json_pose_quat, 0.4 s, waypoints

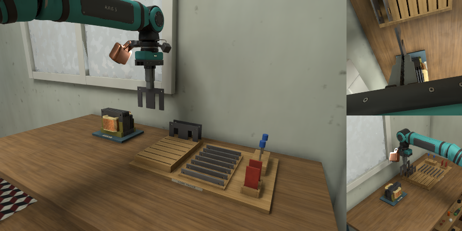R 740 -340 226, 0 0 -100, -92 40 0, 3. Camera -11 -509 324, 96 10 -27, 11 -99 1
{"arm": {"position": [0.740, -0.340, 0.226], "rotation": [0.002, 0.548, -0.837, 0.000], "gripper": 0.003}}

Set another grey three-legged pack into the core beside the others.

{"arm": {"position": [0.811, -0.189, 0.211], "rotation": [-0.001, 0.549, -0.836, 0.000], "gripper": 0.000}}
